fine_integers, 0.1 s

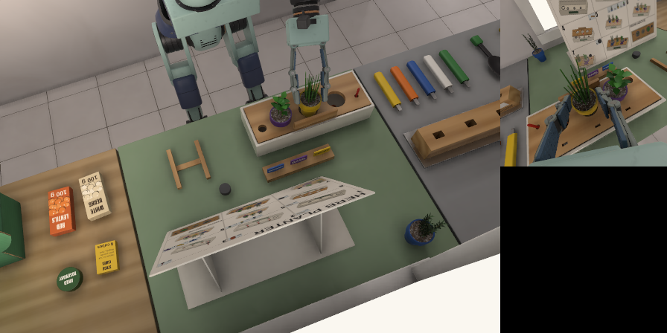R 475 156 118, 73 -21 -65, -26 -96 1, 56. Base. Camera 950 -140 891, -40 10 -91, 35 94 -5
47547,15596,11829,27279,-3574,12483,5591,0,0,0

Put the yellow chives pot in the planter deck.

47546,15596,10329,27283,-3569,12483,4711,9,8,0
